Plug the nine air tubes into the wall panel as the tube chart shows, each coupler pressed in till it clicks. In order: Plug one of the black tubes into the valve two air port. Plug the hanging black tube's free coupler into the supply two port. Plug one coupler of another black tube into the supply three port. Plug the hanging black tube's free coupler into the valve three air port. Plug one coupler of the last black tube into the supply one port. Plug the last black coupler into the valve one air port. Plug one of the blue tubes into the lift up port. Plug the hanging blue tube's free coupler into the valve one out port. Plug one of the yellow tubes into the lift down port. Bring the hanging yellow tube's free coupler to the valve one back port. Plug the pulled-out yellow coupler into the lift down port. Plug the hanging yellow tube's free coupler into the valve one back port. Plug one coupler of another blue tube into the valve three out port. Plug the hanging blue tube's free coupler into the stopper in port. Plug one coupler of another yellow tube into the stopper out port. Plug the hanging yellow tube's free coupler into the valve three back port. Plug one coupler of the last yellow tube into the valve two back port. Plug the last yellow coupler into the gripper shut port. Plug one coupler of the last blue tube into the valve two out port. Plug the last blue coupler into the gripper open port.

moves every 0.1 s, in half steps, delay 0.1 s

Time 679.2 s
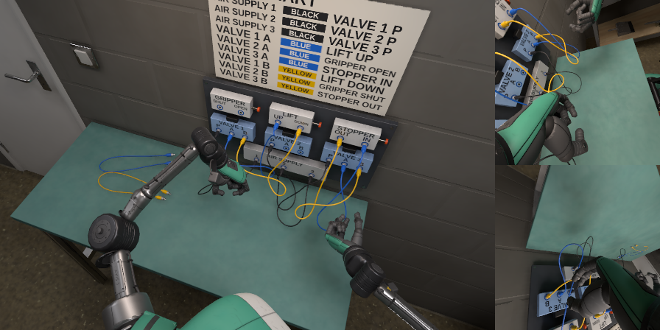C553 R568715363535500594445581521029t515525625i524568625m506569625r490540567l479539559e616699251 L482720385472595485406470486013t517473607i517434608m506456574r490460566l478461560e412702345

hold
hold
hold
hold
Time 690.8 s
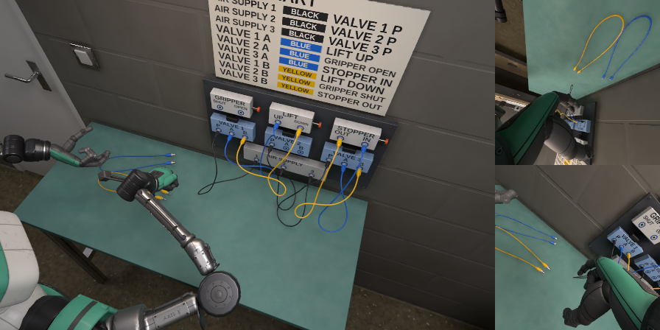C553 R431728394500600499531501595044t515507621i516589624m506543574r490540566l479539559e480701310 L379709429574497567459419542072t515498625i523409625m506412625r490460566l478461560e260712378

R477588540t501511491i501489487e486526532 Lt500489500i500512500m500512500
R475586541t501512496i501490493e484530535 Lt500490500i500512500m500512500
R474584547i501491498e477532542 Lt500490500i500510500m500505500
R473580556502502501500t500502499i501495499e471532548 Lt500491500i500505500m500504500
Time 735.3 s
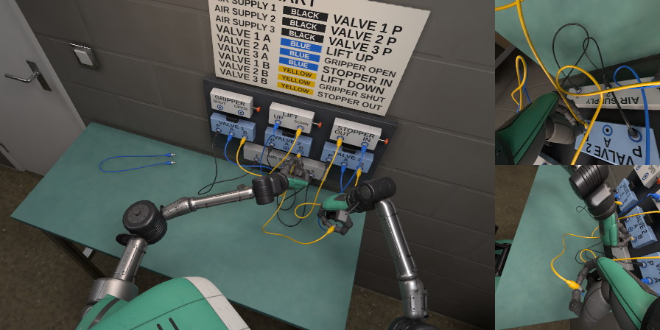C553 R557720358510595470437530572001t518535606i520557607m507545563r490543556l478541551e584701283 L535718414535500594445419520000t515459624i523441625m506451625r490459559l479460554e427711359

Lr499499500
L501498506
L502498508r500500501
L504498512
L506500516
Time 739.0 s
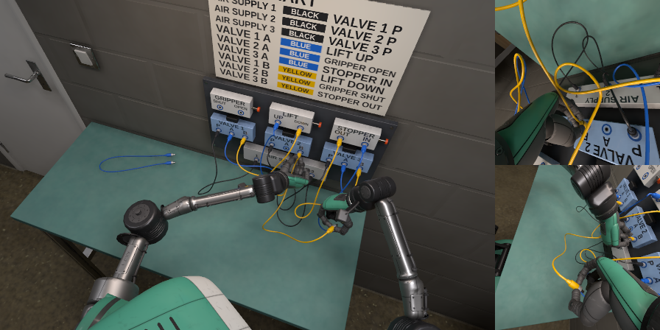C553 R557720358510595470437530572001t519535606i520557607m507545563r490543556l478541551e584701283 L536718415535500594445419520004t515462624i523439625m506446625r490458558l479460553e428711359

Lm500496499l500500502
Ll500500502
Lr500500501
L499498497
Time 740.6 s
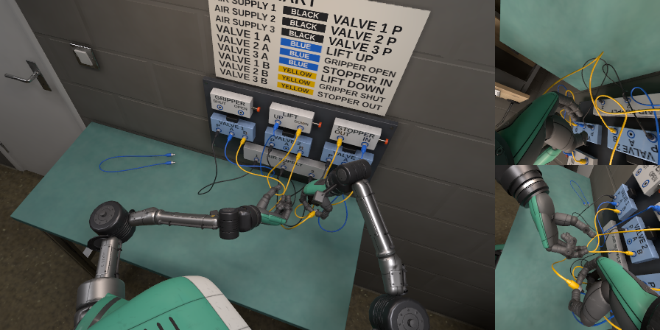C553 R543720371510595469437530572001t519535606i520557607m507545563r490543556l478541551e576698294 L520716380556498583450419532028t515475625i524431625m507431625r490460566l479461560e405712359

R462498537 L506488418503530499500
R477498521 L527490436503526499500
L536492456500520500500
L530494476500512500500
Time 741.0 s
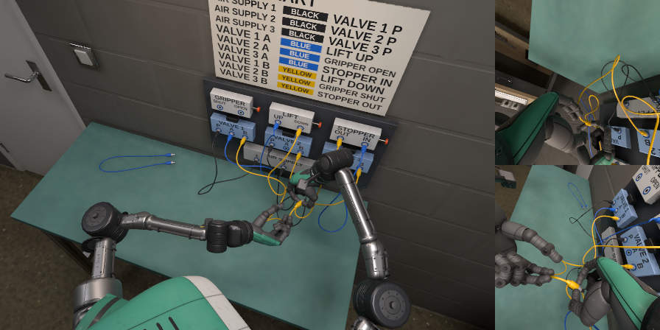C553 R536719377510595469437530572001t519535606i520557607m507545563r490543556l478541551e569697302 L522713364571497571457419540028t515475625i524431625m507431625r490460566l479461560e400711358

L518496488500506500500
hold
hold
hold
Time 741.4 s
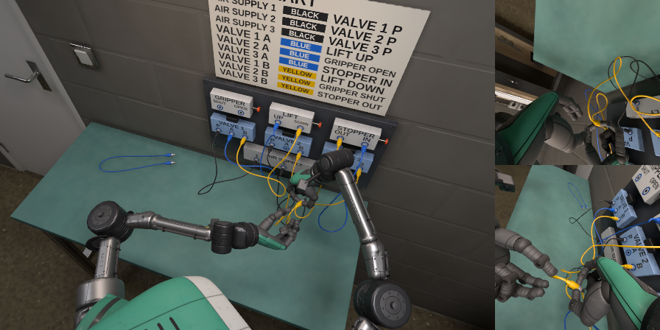C553 R536719377510595470437530572001t519535606i520557607m507545563r490543556l478541551e569697302 L525713362574498568459419542028t515475625i524431625m507431625r490460566l479461560e404711358

R500500500
hold
hold
hold
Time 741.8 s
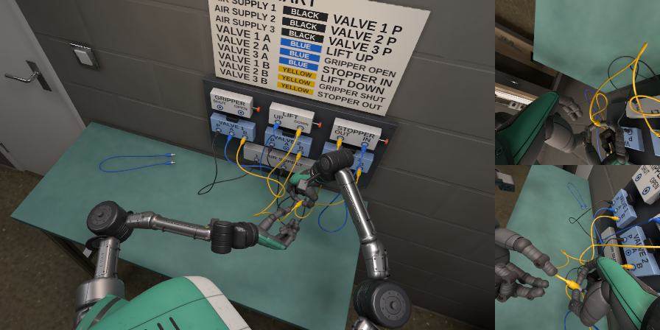C553 R536719377510595470437530572001t519535606i520557607m507545563r490543556l478541551e569697302 L525713362574498568459419542028t515475625i524431625m507431625r490460566l479461560e404711358

hold
hold
hold
hold
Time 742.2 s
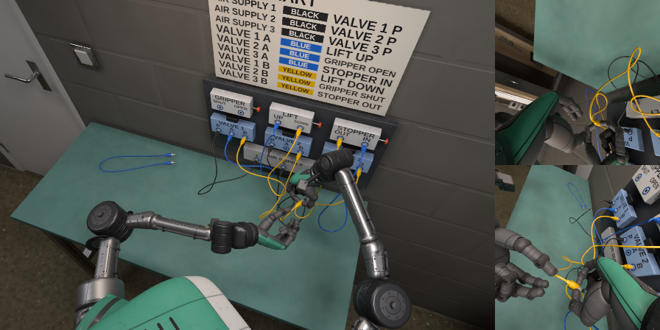C553 R536719377510595470437530572001t519535606i520557607m507545563r490543556l478541551e569697302 L525713362574498568459419542028t515475625i524431625m507431625r490460566l479461560e404711358

hold
hold
hold
L518496516496502502500
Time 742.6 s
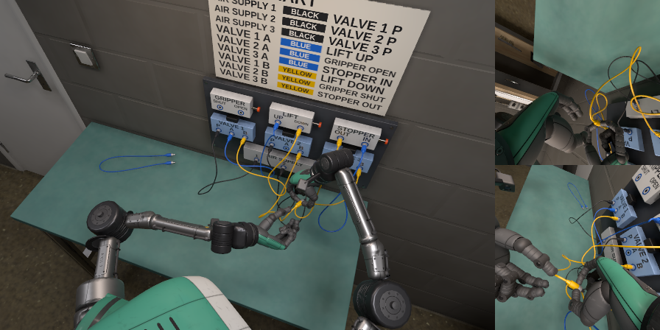C553 R536719377510595470437530572001t519535606i520557607m507545563r490543556l478541551e569697302 L525713362574498568459419542028t515475625i524431625m507431625r490460566l479461560e404711358

L533494534493504507500
L534498536
L522506531
L507512526
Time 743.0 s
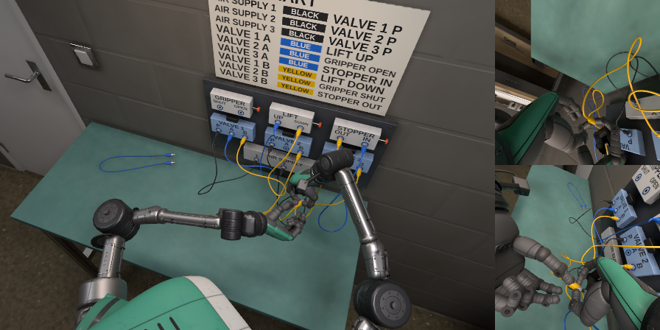C553 R537719378510595470437530572001t519535606i520557607m507545563r490543556l478541551e569697302 L531713368575502566462419545028t515475625i524431625m507431625r490460566l479461560e408710359

L497512519
L493510514
L495508511
hold
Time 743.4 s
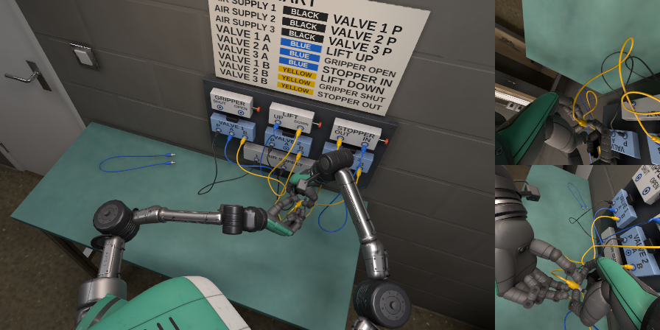C553 R536719377510595470437530572001t519535606i520557607m507545563r490543556l478541551e569697302 L531715372575502566462419545028t515475625i524431625m507431625r490460566l479461560e408711359

hold
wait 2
Lt500496500i500502500m500503500
Lt500494500i500504500m500505500
Lt500494500m500505500
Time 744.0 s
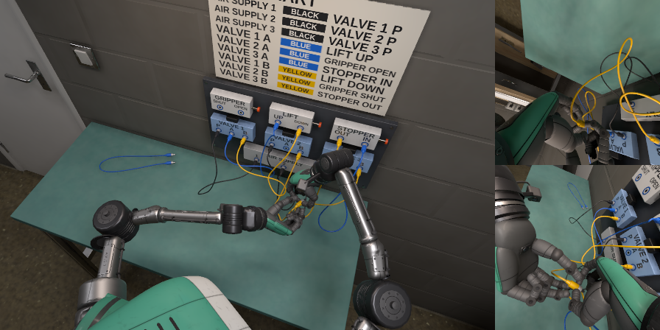C553 R536719377510595470437530572001t519535606i520557607m507545563r490543556l478541551e569697302 L531716373575502566462419545025t515473625i524432625m507433625r490460566l479461560e407711359

Lt500495500i500504500m500505500
Lt500495500i500504500m500505500
Lt499495500i500504500m500505500
Lt499495500i500504500m500505500
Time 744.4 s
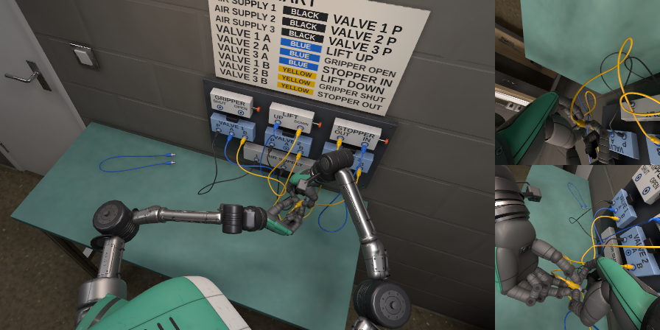C553 R536719377510595470437530572001t519535606i520557607m507545563r490543556l478541551e569697302 L531716373575502566462419545012t516466625i524438625m507439625r490460566l479461560e407711359

Lt500495500i500504501m500501500
Lt500494499i500504500
Lt500496498i500501499m499503498
Lt501488496i499506497m499509497r500500498l500500498
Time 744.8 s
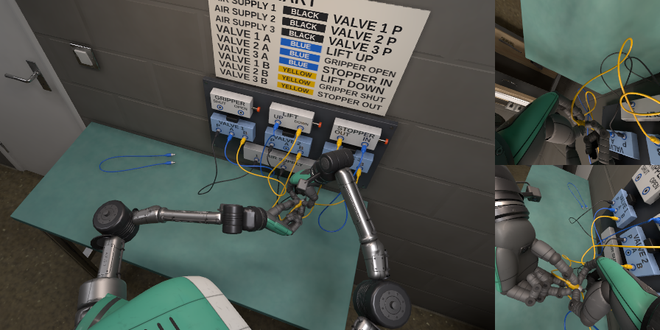C553 R536719378510595470437530572001t519535606i520557607m507545563r490543556l478541551e569697302 L531716373575502566462419545007t515463625i524440626m507440626r490460566l479461560e407711359

Lt502482494i498509497m499512496r500500497
Lt502481493i498510497r500500497l501500497
Lr500500497
Lr500500497l501499497
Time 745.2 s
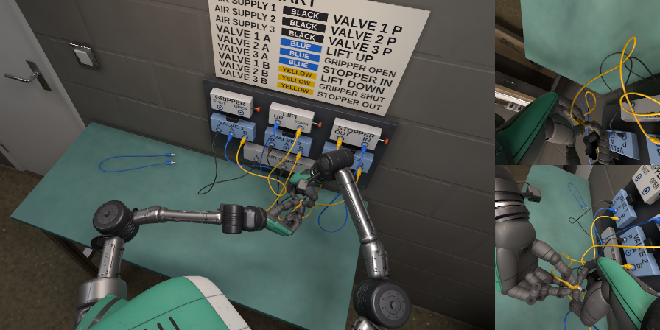C553 R536719377510595470437530572001t519535606i520557607m507545563r490543556l478541551e568697302 L531716373575502566462419545004t514460624i524441626m506441626r490460563l479461557e407711359

Lr500500497
Lr500500497l500500498
Lr500500497l500500498
Ll500500498
Ri501492495
Rt501505498i500495497 Lt502484494i498508497r499499498l500499498
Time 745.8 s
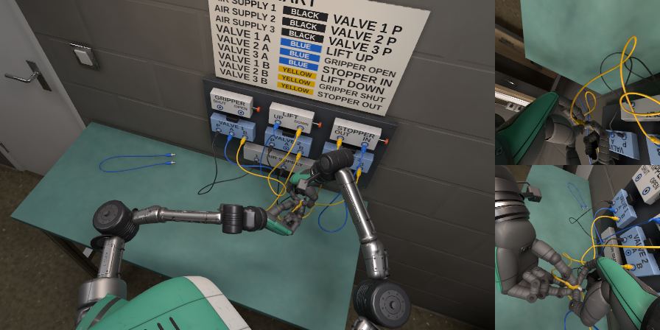C553 R536719377510595470437530572001t518535606i520557607m507545563r490543556l478541551e568697302 L531716373575502566462419545004t514460624i524441626m506441626r491460558l479460553e407711359

Rt500501500i500499500 Lt502485494m500510495
Rt500499500i500501500 Lt502486495m500510496r500499499
Rt500498500i500501500 Li499508498r500498499l500499499
Rt500497501i500502500 Lt502487496m499509496
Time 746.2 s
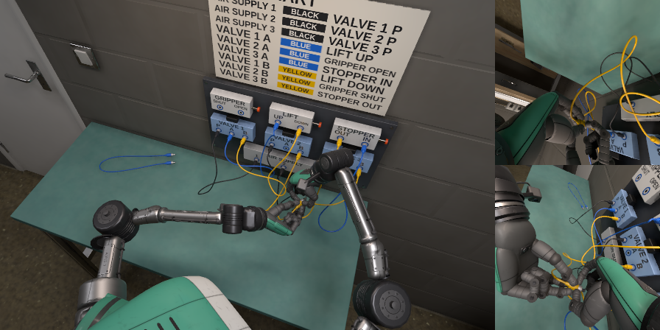C553 R536719377510595470437530572002t518535606i520558608m507545563r490543556l478541551e568697302 L531716373575502566462419545004t514460624i524440626m507441626r490459557l478459551e407711359

Rt500497502i500502500 Lt502488496i499508498
Rt500493500i499507499m500499503r500499502l500499501 Lr500499500
Rt499492501i498506500m500500506r500499504l500499503
Rt499492501m500500506r500497505l501498506
